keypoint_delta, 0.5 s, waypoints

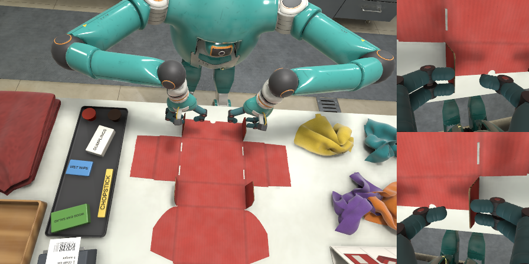R 13 675 368, 20 98 -3, -98 21 4, 33, tips 0 -30 129, 12 17 124, -12 23 129. L 200 670 361, -21 98 0, -98 -21 4, 32, tips 0 31 130, 12 -18 125, -12 -18 125. Base. Camera 742, 6 90 43, 100 -7 0

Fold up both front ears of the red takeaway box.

R507533508568457498561494498t500500500i500514508m500506502 L493535495431457504442496503i500490507m500486507 B500500500
